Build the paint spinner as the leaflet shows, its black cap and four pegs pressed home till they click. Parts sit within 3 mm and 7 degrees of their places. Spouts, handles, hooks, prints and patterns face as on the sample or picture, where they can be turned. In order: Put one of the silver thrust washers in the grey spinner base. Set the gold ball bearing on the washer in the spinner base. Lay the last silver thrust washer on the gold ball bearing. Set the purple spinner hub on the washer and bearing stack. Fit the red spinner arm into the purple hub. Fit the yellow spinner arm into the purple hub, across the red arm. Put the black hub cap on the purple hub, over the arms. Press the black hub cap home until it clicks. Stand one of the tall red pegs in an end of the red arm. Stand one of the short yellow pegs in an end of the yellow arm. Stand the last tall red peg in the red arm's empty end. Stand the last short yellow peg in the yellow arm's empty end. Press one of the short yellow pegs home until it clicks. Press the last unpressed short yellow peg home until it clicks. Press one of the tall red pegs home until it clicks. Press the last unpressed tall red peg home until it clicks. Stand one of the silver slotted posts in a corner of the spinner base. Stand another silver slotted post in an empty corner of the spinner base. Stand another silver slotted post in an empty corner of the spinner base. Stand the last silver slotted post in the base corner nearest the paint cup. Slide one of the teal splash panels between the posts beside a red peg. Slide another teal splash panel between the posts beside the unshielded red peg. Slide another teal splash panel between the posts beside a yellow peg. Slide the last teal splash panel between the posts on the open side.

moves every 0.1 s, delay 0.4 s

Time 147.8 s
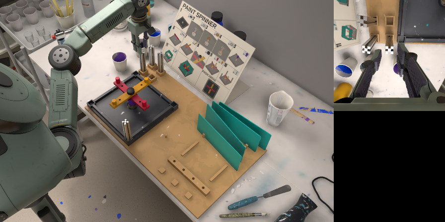C553 R474753526500600500428500430032e411716466

R499506500500501500500
R499512500500503500500
R499521500500503500500
R500525501500502500500
R500523500
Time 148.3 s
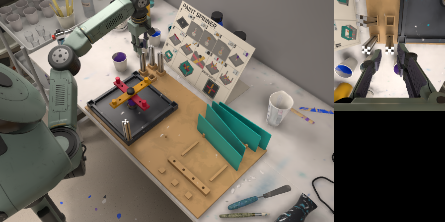C553 R474754526500600500428500430032e410717466

R500517500500501500500
R500508500
R500504500
hold
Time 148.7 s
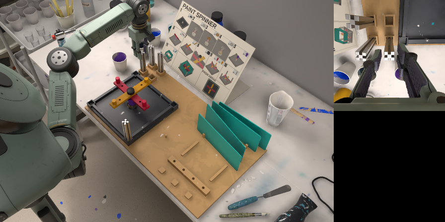C553 R473763527500600500426500433032e408720467

R500501500500500500479
hold
hold
hold
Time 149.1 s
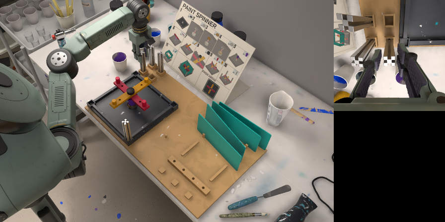C553 R473766526500600500425500434032e407722468

hold
hold
hold
hold
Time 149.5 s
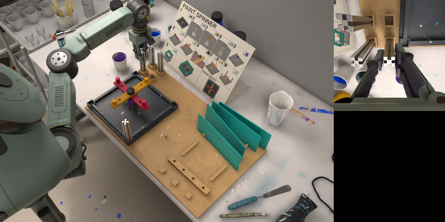C553 R473766527500600500425500433020e407722468

R500496500
R500491500
R500483499
R499477499
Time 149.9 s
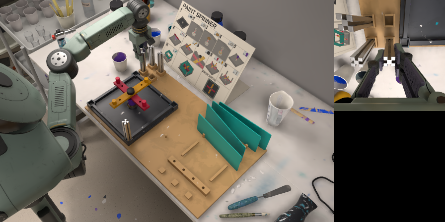C553 R473766527500600500425500433019e407722468

R493475493
R482479484
R471485475500499500500
R464489468
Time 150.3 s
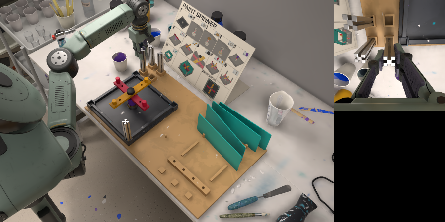C553 R473762526500600500425500434019e408721467

R461492464
R460494462
R459495462499499500500
R459496462
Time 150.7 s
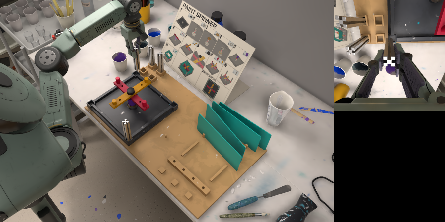C553 R465754519500600501426501433019e399716464

R458497462
R459498462
R458499462498499501500
R459501463e462502465
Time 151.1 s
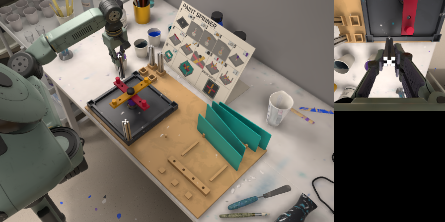C553 R449752503500600501426501432019e379715456

R462504465499499500500e464493457
R466507468e469493458
R474509476e477500469
R486511486
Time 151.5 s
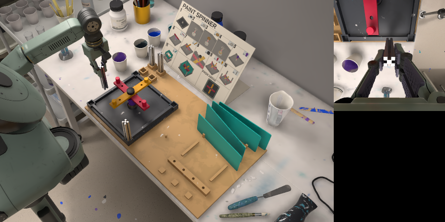C553 R432751488500600501427500432019e361716443

R495510496
hold
hold
hold
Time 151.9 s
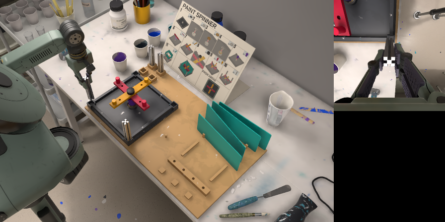C553 R420754476500600501427501431019e348715427

R501502500
R501504500
R500505500500500501500
R500505500
R500505500
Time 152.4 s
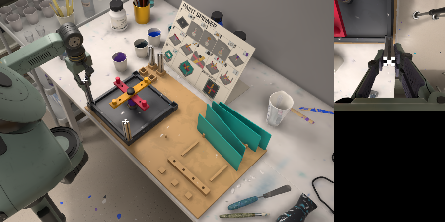C553 R420756476500600500427500431019e347716426

R500506500
R500510500
R500513500
R500510500
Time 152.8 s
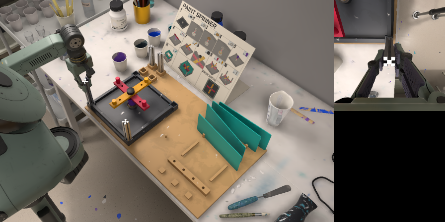C553 R420758476499600500427500431019e347717427

R500505500
hold
hold
hold
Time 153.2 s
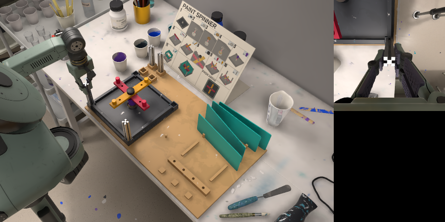C553 R420762476499600500427500431019e346719427

R500500500500500500510
hold
hold
hold
hold
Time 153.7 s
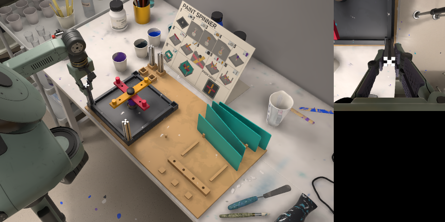C553 R420763476499600500427500431019e346719427

hold
R500496500
R500489500
R500481500
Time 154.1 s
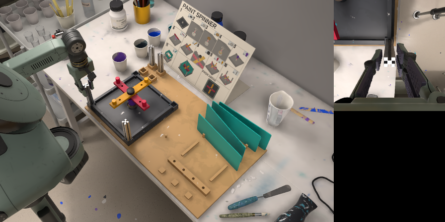C553 R420763476499600500427500431030e346719427

R500473500
R506472504
R517478511
R530486519500500500503
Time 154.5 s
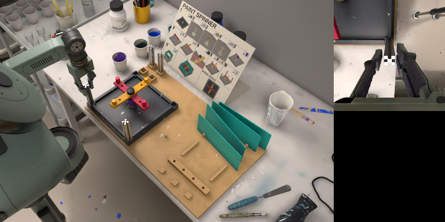C553 R420761476499600500427500431030e346718427

R541491526e535485532
R547494530e541492539
R550496532e544498540
R550498533e546500537
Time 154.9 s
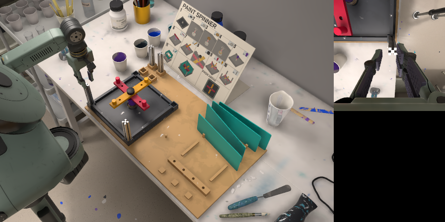C553 R423751478499600500427500431030e350713430

R550499532e548498531
R549500532e549498527
R551501533501500499500e552499525
R550501533
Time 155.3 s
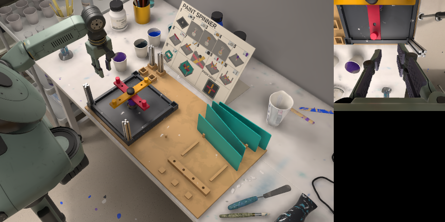C553 R441747489499600500427499431033e366710445

R550502532
R549503532
R550505533
R546508530
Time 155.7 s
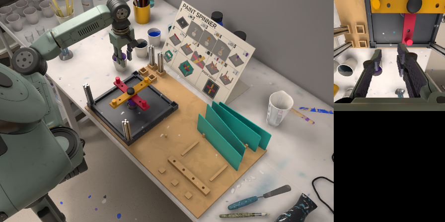C553 R461747503499600499427499431033e387709457

R541511527
R529513520
R516514511
R505511505
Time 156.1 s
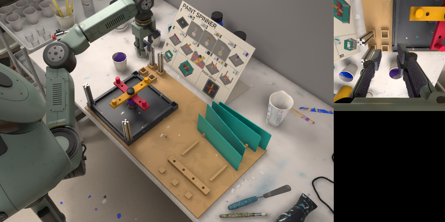C553 R481748516500600499427499431033e412711464

R500506502
hold
hold
hold
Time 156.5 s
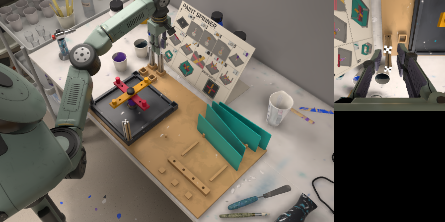C553 R494753524500600500427499431033e430715466

R500502500500502500500
R500504500500504500500
R500508500500507500500
R500511501500508500500
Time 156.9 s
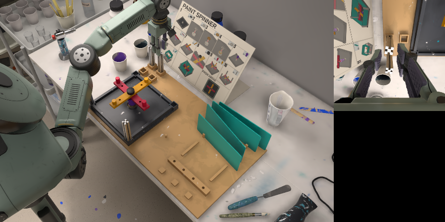C553 R494754525500600500427500431033e429715466

R500510500499508500500
R500509500499506500500
R500512500500503500500
R500517500
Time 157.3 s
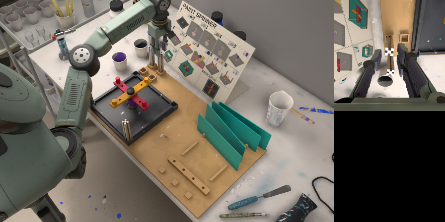C553 R494756525500600500423500437033e428716466

R500517500
R500513500
R500508500
hold
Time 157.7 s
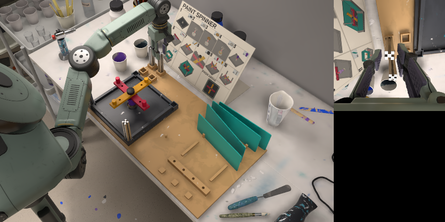C553 R494761525500600500418500442033e427718467

R500501500
R500500500500500500478
hold
hold
